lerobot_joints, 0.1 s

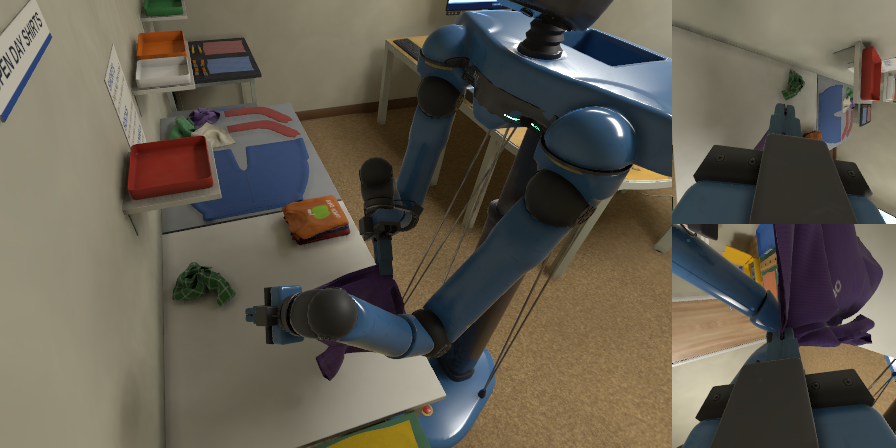R joints -33 8 142 36 -98 56, 358 123 381, 21 83 -51, 12 -54 -83, 4. L joints 9 33 107 44 -104 17, 642 155 384, 48 -60 -64, -17 -78 60, 3. Torso joints 707. Base. Camera 649 606 1023, -25 -69 -68, -95 32 3
{"right_j1.pos": -33.4, "right_j2.pos": 8.3, "right_j3.pos": 142.3, "right_j4.pos": 35.9, "right_j5.pos": -97.9, "right_j6.pos": 56.1, "right_grip.pos": 4, "left_j1.pos": 9.1, "left_j2.pos": 32.9, "left_j3.pos": 107.4, "left_j4.pos": 43.6, "left_j5.pos": -104.3, "left_j6.pos": 16.6, "left_grip.pos": 3, "t1.pos": 707.0, "forward.pos": 0.0, "left.pos": 0.0, "turn_left.pos": 0.0}

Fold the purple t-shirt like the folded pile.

{"right_j1.pos": -30.0, "right_j2.pos": 3.3, "right_j3.pos": 140.0, "right_j4.pos": 39.3, "right_j5.pos": -95.9, "right_j6.pos": 51.1, "right_grip.pos": 6, "left_j1.pos": 5.6, "left_j2.pos": 29.3, "left_j3.pos": 107.8, "left_j4.pos": 37.6, "left_j5.pos": -103.0, "left_j6.pos": 15.0, "left_grip.pos": 0, "t1.pos": 707.0, "forward.pos": 0.0, "left.pos": 0.0, "turn_left.pos": 0.0}
